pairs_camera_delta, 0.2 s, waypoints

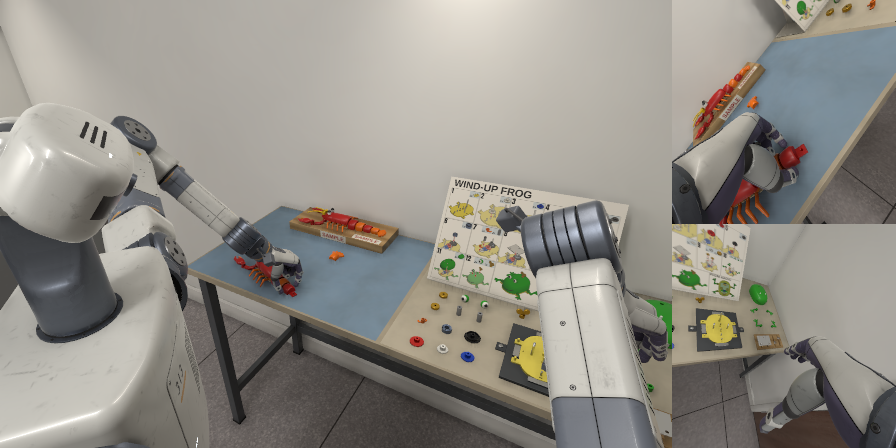R 327 166 503, 3 88 48, 96 -17 24, 96, tips 15 -12 123, 21 106 124, 4 106 125, -13 107 122, -28 104 102. L -133 174 1089, 3 88 48, -80 30 -51, 21, tips 15 -22 124, 15 -71 125, 7 -44 70, -10 -41 61, -22 -40 55. Base. Camera 685, -3 -88 -48

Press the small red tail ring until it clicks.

R: position x=+0 y=+0 z=+0 | L: position x=+0 y=-3 z=-1 grip=+1 thumb thumb_x=+0 thumb_y=+0 thumb_z=+0 index index_x=+0 index_y=+0 index_z=+0 middle middle_x=+0 middle_y=+0 middle_z=+2 ring ring_x=+0 ring_y=+0 ring_z=+2 little little_x=+0 little_y=+0 little_z=+3 | base forward=+0 left=+0 turn_left=+0.0
